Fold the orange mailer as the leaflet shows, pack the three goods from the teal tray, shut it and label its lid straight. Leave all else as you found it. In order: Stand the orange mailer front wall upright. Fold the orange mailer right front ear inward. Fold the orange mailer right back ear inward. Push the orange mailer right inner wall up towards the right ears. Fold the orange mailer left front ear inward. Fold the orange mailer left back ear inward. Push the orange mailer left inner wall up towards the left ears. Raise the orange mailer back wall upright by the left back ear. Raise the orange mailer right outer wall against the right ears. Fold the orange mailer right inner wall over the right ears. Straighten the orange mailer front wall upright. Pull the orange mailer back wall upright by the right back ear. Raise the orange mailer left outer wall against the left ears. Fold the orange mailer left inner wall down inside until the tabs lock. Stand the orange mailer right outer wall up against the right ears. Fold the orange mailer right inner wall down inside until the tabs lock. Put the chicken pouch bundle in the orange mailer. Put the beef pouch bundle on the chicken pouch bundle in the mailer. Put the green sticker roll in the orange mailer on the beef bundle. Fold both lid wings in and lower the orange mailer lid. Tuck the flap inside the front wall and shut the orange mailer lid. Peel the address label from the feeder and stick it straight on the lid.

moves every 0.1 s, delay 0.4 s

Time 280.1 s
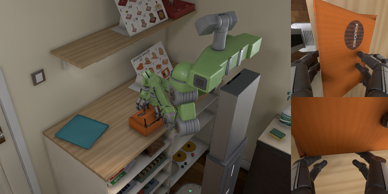C536 R494832674491599490432486428070t519457647i518543646m482543646r482458646e567778643 L507816639491599508428488568090t518553646i518446647m482446646r482553647e537771563

L500504499497500497500m500503501
Rt499500499 Li500503500
Lt500500501m500504500
Lr500499500
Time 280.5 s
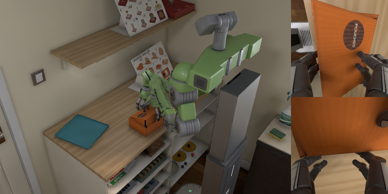C536 R494832673491599490432486428070t519457647i518543646m482543646r482458646e567778643 L507818639490599509428487568091t518553646i518447647m482447646r482553647e537771562

Lt500504501i500499500m500500499r500503500
Rt501500501i500500501 L500504499497500498500t500511500i500492500m500493500r500510500
L501504499496500497500t500514499i500489500m500489500r500513500
L501504498495500495500t500513499i500489500m500490500r500512500
L502503497495500495500t500508499i500495500m500495500r500508500
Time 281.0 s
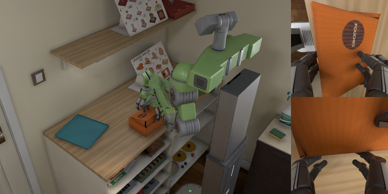C536 R494832673491599490432486428070t518457646i518543646m482543646r482458646e567778643 L507818639492599508428489568090t518553647i518447647m482447647r482554646e537771563

L502504496495500495500i500499500
L503505496496500495500t500499500r500501500
L503506496496500496500t500497500i500501500m500501500r500498500
Ri500500499 L503505497496500497500t500491502i500504501m500504501r500494502
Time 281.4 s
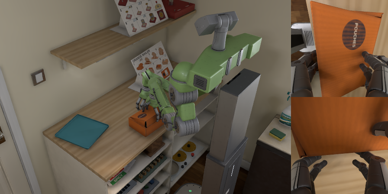C536 R494832674491599490432486428070t519457647i518543647m482543646r482458646e567778643 L508819639496600504427494568118t518569646i518435647m482436647r482568646e536770565

L503504497497500497500t500485503i500512502m500513502r500485504
L503502496t500479503i500521502m500521502r500476505
L504495495t500479503i500521502m500521502r500474505
L506488493499500499500t500485502i500514501m500515501r500480503
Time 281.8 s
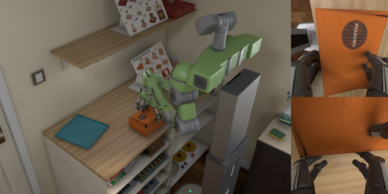C536 R494832674491599490432486428070t519457647i518543647m482543646r482458646e567778643 L508819638500600501427499569120t518572645i518435647m482435647r482571646e535769567

L512487487499500500500t500494500i500506500m500507500r500489501
R500499499 L519489481500500501500t500514498i500482497m500481497r500512496
L524495477501500501500m500479497
L524500477501500501500r500513497
